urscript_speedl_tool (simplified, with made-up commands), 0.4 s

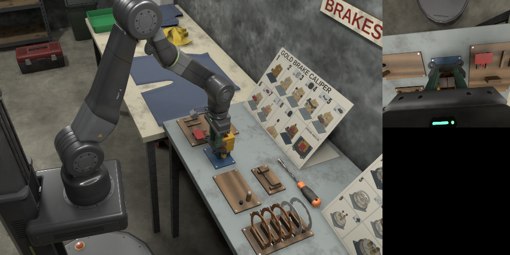R 108 877 931, 0 100 0, -40 0 92, 35. Base. Camera 970, 2 66 75, 100 -2 0

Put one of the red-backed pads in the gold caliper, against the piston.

speedl(in_tool([0.030, 0.004, -0.030, 0.00, 0.01, 0.00]), a=5)
rq_move(174)
set_base([0.000, 0.000, 0.000])
